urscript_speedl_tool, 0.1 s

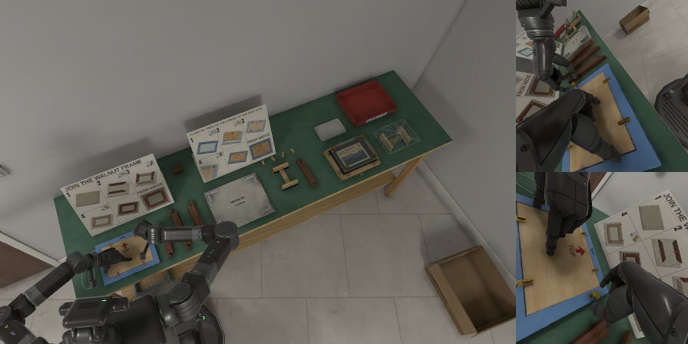R -499 1659 521, 4 99 16, -92 -3 40, 20, tips 15 22 124, 15 71 125, 6 43 71, -10 41 63, -22 39 56. L -619 1682 385, -2 100 -2, -87 -3 -49, 70, tips 15 12 123, 15 -103 124, 6 -44 74, -10 -40 66, -21 -39 60. Base. Camera 1709, 1 89 46, 100 -1 0

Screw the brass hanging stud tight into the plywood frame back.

speedl(in_tool([-0.007, 0.004, -0.040, 0.06, 0.31, 0.00]), a=5) # right
rq_move(202) # right
set_thumb([0.000, 0.000, 0.000]) # right
set_index([0.000, 0.000, 0.000]) # right
set_middle([0.000, 0.000, 0.000]) # right
set_ring([0.001, 0.001, 0.014]) # right
set_little([0.003, 0.002, 0.010]) # right
speedl(in_tool([0.001, 0.001, 0.020, 0.00, 0.00, 0.00]), a=5) # left
rq_move(68) # left
set_thumb([0.000, 0.000, 0.000]) # left
set_index([0.000, 0.000, 0.000]) # left
set_middle([0.000, 0.000, 0.000]) # left
set_ring([0.000, 0.000, 0.000]) # left
set_little([0.000, 0.000, 0.000]) # left
set_base([0.000, 0.000, 0.00])
